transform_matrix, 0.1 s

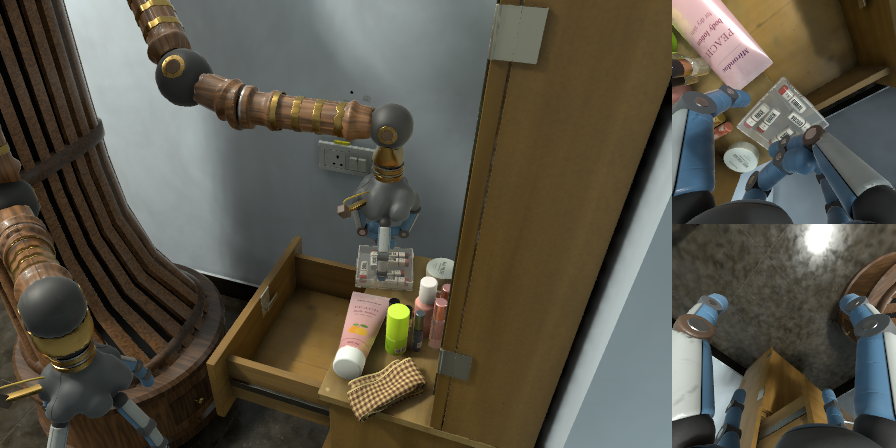R 455 -491 119, 0 0 -100, 0 100 0, 195, tips 0 -110 179, 109 0 179, 0 109 179, -109 0 179. L 775 19 202, 0 0 -100, -97 -23 0, 0, tips 0 -15 155, 75 0 179, 0 24 113, -75 0 179. Camera 986 -852 911, -28 76 -59, 94 34 0
right matrix: -1.000 0.000 -0.002 0.455 0.000 1.000 0.002 -0.491 0.002 0.002 -1.000 0.119; gripper: 0.195; thumb: 0.000 -0.110 0.179; index: 0.109 0.000 0.179; middle: 0.000 0.109 0.179; ring: -0.109 0.000 0.179
left matrix: 0.234 -0.972 0.000 0.775 -0.972 -0.234 0.004 0.019 -0.004 -0.001 -1.000 0.202; gripper: 0.000; thumb: 0.000 -0.015 0.155; index: 0.075 0.000 0.179; middle: 0.000 0.024 0.113; ring: -0.075 0.000 0.179

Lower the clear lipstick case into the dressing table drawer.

right matrix: -1.000 0.000 -0.001 0.455 0.000 1.000 0.001 -0.491 0.001 0.001 -1.000 0.118
left matrix: 0.234 -0.972 0.001 0.780 -0.972 -0.234 0.003 0.022 -0.002 -0.002 -1.000 0.183; thumb: 0.000 -0.026 0.144; index: 0.074 0.000 0.179; middle: 0.000 0.025 0.114; ring: -0.074 0.000 0.179
